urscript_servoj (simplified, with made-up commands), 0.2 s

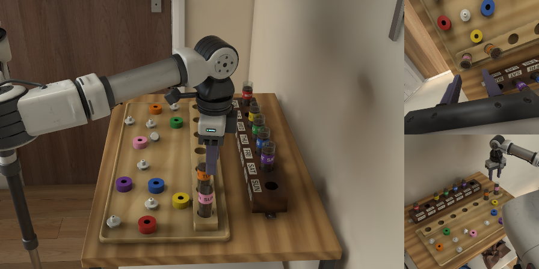R joints 52 102 -82 90 -78 97 -147, 780 -48 157, 1 0 -100, -13 99 0, 44. Torso joints 601. Base. Camera 939 -804 696, -20 83 -53, 97 25 2
servoj([0.8998, 1.7872, -1.4300, 1.5769, -1.3554, 1.6998, -2.5690])
rq_move(153)
set_torso([0.601])
set_base([0.000, 0.000, 0.0000])

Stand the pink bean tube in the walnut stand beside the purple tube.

servoj([0.9435, 1.7640, -1.4441, 1.6181, -1.3718, 1.6830, -2.5786])
set_base([0.000, 0.000, 0.0002])
